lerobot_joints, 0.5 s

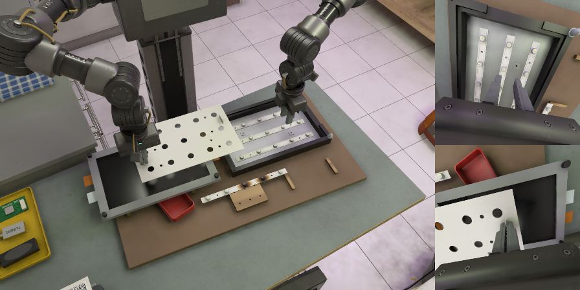R joints 109 32 -121 105 -66 10 -18, 518 -257 140, 0 0 -100, -2 -100 0, 1. L joints 98 29 -113 104 -70 2 73, 507 219 93, 0 0 -100, 100 -2 0, 25. Torso joints 777. Base. Camera 1171 -296 1053, -55 22 -81, 39 92 -1
{"right_j1.pos": 108.5, "right_j2.pos": 31.7, "right_j3.pos": -120.9, "right_j4.pos": 105.4, "right_j5.pos": -66.1, "right_j6.pos": 9.5, "right_j7.pos": -17.5, "right_grip.pos": 1, "left_j1.pos": 97.6, "left_j2.pos": 29.2, "left_j3.pos": -112.5, "left_j4.pos": 104.4, "left_j5.pos": -70.2, "left_j6.pos": 1.7, "left_j7.pos": 73.0, "left_grip.pos": 23, "t1.pos": 776.6, "forward.pos": 0.0, "left.pos": 0.0, "turn_left.pos": 0.0}

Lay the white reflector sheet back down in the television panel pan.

{"right_j1.pos": 104.7, "right_j2.pos": 15.4, "right_j3.pos": -117.0, "right_j4.pos": 99.6, "right_j5.pos": -65.1, "right_j6.pos": 10.0, "right_j7.pos": -5.9, "right_grip.pos": 0, "left_j1.pos": 100.1, "left_j2.pos": 35.3, "left_j3.pos": -118.2, "left_j4.pos": 87.1, "left_j5.pos": -68.2, "left_j6.pos": 9.3, "left_j7.pos": 50.4, "left_grip.pos": 23, "t1.pos": 776.0, "forward.pos": 0.2, "left.pos": 0.0, "turn_left.pos": 0.0}
